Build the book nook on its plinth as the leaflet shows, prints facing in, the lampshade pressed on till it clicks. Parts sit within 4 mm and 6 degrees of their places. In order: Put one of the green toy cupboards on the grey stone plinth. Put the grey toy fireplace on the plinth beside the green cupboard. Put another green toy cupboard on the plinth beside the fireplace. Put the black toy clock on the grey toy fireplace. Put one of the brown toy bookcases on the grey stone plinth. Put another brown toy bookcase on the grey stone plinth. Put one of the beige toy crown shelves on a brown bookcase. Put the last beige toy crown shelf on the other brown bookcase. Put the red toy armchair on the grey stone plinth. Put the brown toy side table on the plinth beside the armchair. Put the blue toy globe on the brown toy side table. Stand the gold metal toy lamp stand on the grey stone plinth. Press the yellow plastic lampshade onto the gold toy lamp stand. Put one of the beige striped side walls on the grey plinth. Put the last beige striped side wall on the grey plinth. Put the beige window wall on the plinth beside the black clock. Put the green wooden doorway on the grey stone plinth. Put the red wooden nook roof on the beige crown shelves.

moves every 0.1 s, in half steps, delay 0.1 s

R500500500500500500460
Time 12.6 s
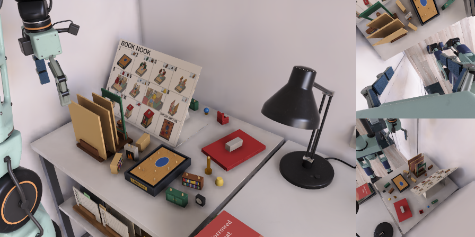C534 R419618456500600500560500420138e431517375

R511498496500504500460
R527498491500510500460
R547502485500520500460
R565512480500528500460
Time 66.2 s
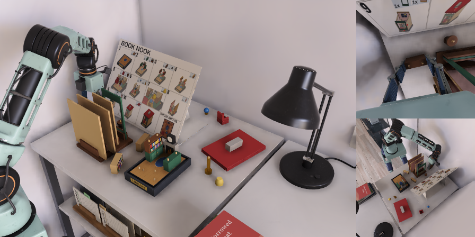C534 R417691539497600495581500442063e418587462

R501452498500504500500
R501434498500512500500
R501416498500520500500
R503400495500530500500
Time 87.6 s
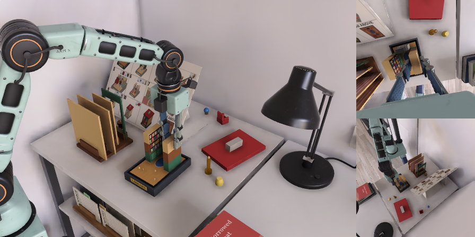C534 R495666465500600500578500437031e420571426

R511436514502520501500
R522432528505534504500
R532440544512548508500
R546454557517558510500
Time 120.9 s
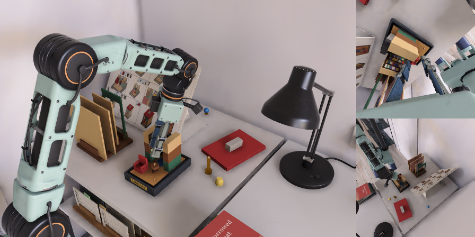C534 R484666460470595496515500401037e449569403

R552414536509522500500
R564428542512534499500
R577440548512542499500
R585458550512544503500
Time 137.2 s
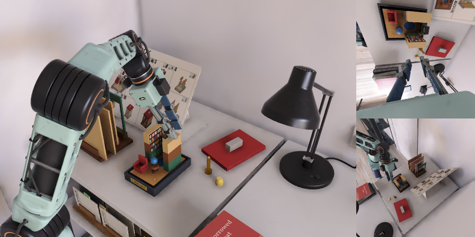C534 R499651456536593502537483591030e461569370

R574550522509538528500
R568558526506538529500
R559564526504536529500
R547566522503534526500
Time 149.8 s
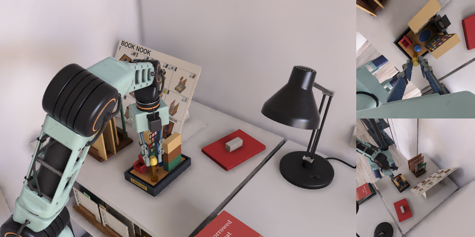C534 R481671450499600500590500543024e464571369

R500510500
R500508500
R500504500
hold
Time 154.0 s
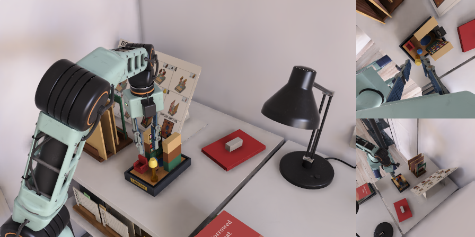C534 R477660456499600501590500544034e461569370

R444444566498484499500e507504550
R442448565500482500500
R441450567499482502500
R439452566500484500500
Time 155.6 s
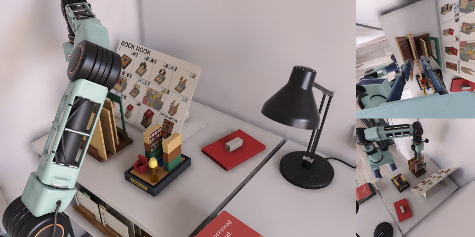C534 R429645501500600499567501574034e458581419

R500500500
hold
R500500500500500500488
hold
hold
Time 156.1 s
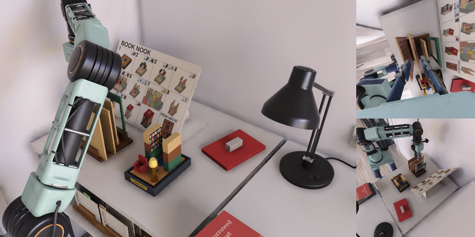C534 R429645501500600499567501574031e458581419

hold
R500508500
R500522500
R502534501e513508500
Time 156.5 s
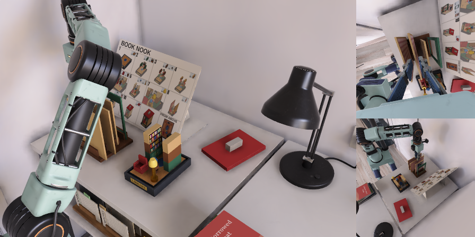C534 R429647501500600499567500574022e458581419

R502542501e515510501
R500540500e511508501
R500530500e507504499
R500518500e504502500
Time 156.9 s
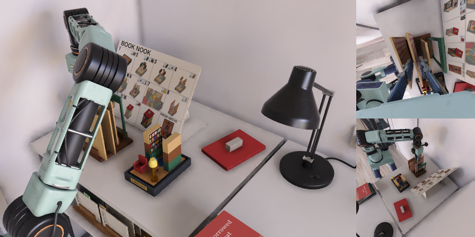C534 R429655501500600499567501574022e460582420

Re503500499
hold
hold
hold
R500500500e491494496
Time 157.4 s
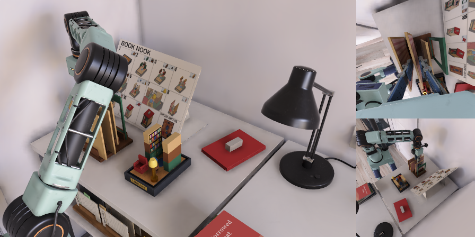C534 R429656501500600499567500574022e461583420

Re472480489
Re458472486
Re455472487
R500500500e454476489
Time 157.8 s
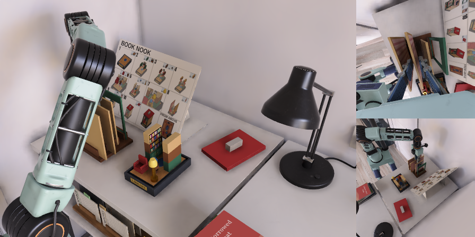C534 R429656501500600499567501574022e455579418

Re456480490
R500500500e458482491
Re459484494
Re459486494
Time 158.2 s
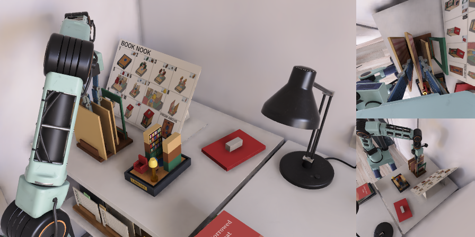C534 R430656501500600500567501574022e446575416

Re461488494
R500502500e464492496
Re477494498
R500500500
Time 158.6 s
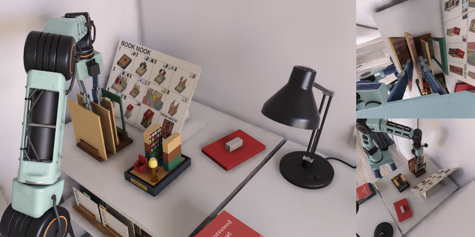C534 R430656501500600500567501574022e438572415

hold
hold
R500500500500500500478
hold
hold
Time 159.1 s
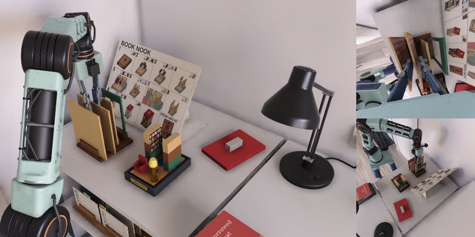C534 R430656501500600500567501574020e437572415

hold
hold
hold
hold
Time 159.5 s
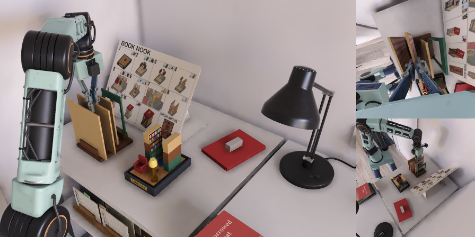C534 R430656502500600500567501574005e437572415

R500486500
R500470500
R500448500
R501432498
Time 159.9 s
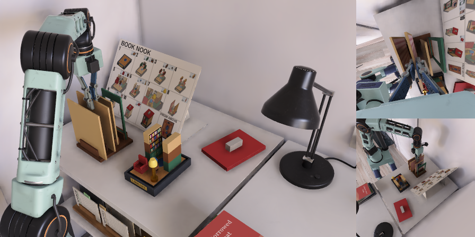C534 R430652501500600500567501574005e437572415

R506414492
R512404484
R521400475
R525402470
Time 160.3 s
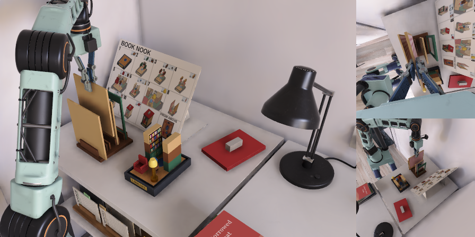C534 R431633499500600500567500574005e436570412

R529408467500510500500
R533412469500524500500
R539422470498538499500
R544428472498546499500
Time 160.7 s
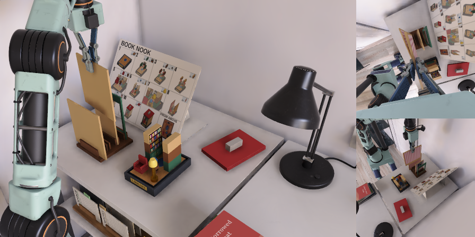C534 R438613492499600500575500566005e435568408

R554438479498550499500
R566454487500552500500
R572494502500552500500
R569530509498552499500
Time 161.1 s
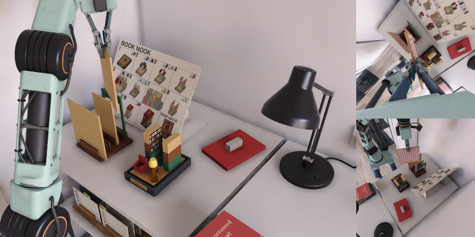C534 R451601488499600500594501533005e438569410

R561556507498552499500
R552570498501552498500
R542574482501552498500
R535574473500550500500
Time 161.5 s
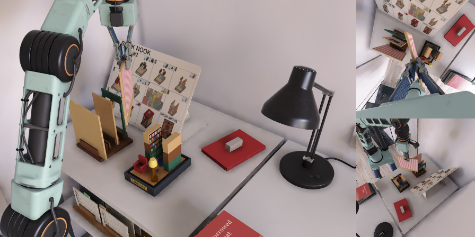C534 R463614489500600500600500493005e441569409

R529576467500552500500
R526576464500552500500
R522574464500550500500
R519578465498550499500
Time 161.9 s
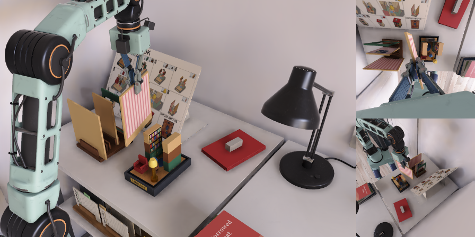C534 R470631481499600500590501456005e438566400

R511572472498536499500
R510562480500516500500
R505548489500506500500
R502534496
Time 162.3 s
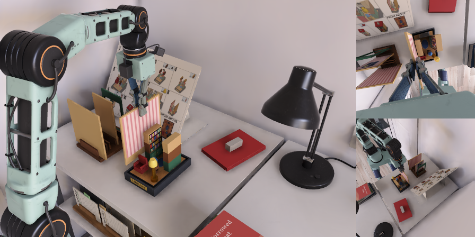C534 R473646476500600500578500437005e437565397

R498516499
hold
hold
R500500500
hold
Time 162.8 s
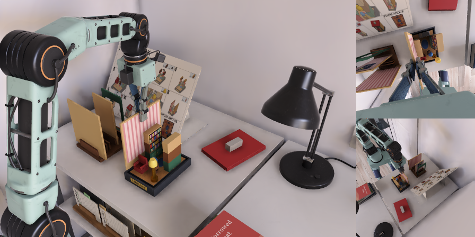C534 R472649476500600500577500437005e437565397

R501504498
R502508496
R504510497
R503508499
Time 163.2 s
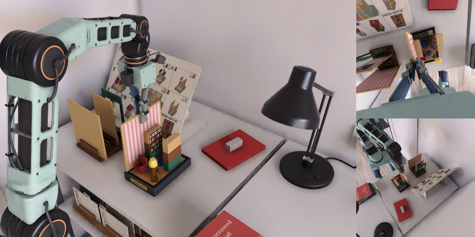C534 R473651475500600500578500437005e437565397

R500508500
R498508499
R500506500
hold
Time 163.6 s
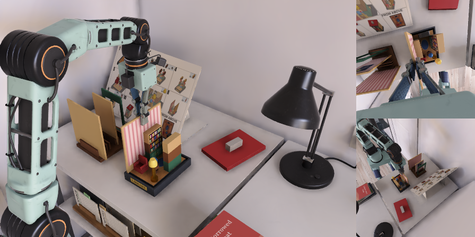C534 R473652475500600500578500437005e437565397

R500500500
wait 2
R500504500
R500512500
R500516500
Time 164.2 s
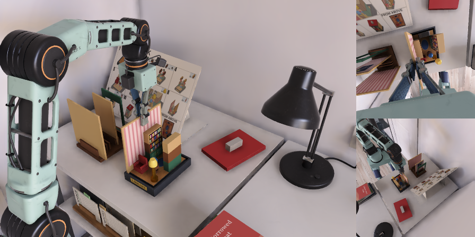C534 R473653475500600500578500437005e438565397

R500514500
R500512500
R500512500
hold
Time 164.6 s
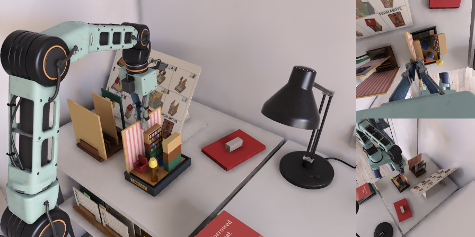C534 R473656475500600500578500437005e438565398

R500502500
hold
hold
R500502500500500500516
hold
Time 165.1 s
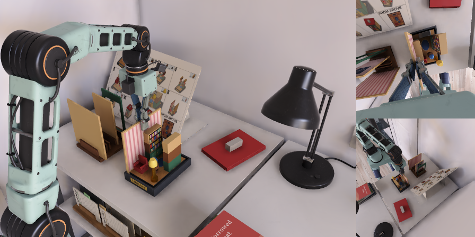C534 R473657475500600500578500437005e438565398

hold
hold
hold
hold
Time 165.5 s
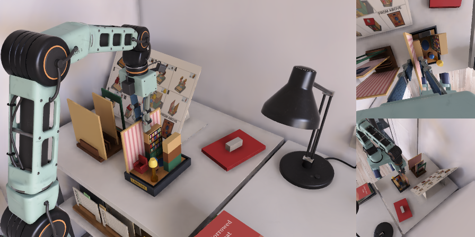C534 R473657475500600500578500437022e438565398

R500490500
R500472500
R497452501500504500500
R495434502500510500500
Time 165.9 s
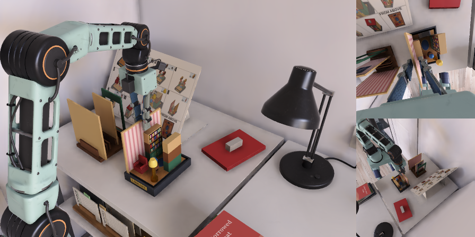C534 R473655475500600500578500437022e438565397

R481428507500524500500
R459434516500548500500
R439446526500566500500
R430460531499570502500
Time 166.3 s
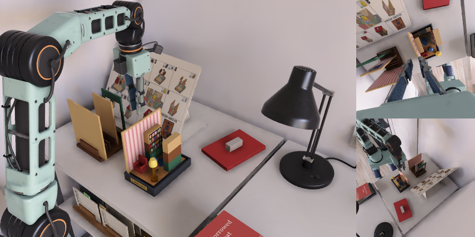C534 R468640477500600500563500422022e435564395

R424472533501570503500
R422484533502570505500
R417494534503572508500
R421506531505570509500
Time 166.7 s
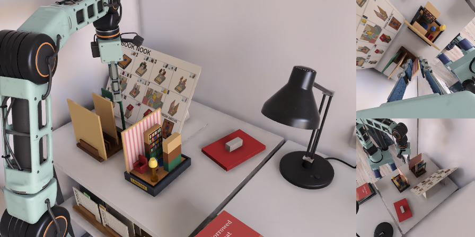C534 R452633484499600501516501401022e432564398

R423514527505568509500
R421522526502570510500
R428528525500566509500
R434532522500562509500
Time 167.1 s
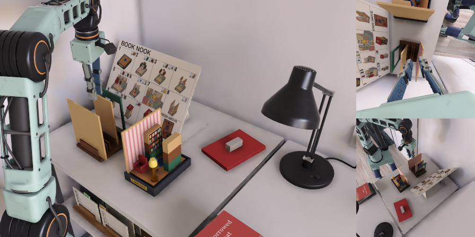C534 R435636490495600505464503407022e430565399

R446532516500550509500
R466532510500528504500
R486524506499510502500
hold
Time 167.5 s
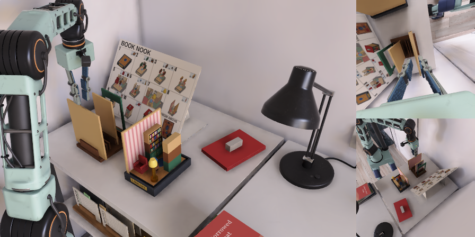C534 R423643494492599507434500425022e428565402

R500502500502500501500
hold
hold
R501514498
